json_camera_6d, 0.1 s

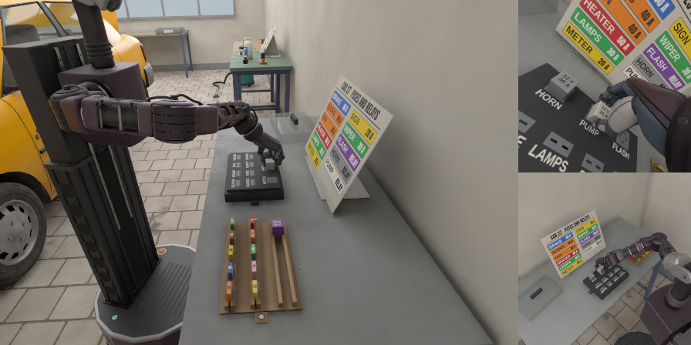R 39 -31 964, 3 86 50, 100 -5 3, 21, tips 12 20 104, 23 53 105, 6 54 105, -8 36 48, -19 35 43. Base. Camera 526, -2 -86 -51
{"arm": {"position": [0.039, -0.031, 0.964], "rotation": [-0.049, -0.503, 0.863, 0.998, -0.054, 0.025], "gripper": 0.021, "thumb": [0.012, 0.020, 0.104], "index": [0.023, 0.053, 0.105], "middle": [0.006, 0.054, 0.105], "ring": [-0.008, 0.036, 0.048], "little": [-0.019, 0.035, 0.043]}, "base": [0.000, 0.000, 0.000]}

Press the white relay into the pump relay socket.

{"arm": {"position": [0.037, -0.031, 0.964], "rotation": [-0.052, -0.501, 0.864, 0.998, -0.046, 0.033], "gripper": 0.003, "thumb": [0.011, 0.020, 0.104], "index": [0.023, 0.052, 0.105], "middle": [0.006, 0.053, 0.105], "ring": [-0.008, 0.036, 0.048], "little": [-0.019, 0.035, 0.043]}, "base": [0.000, 0.000, 0.000]}
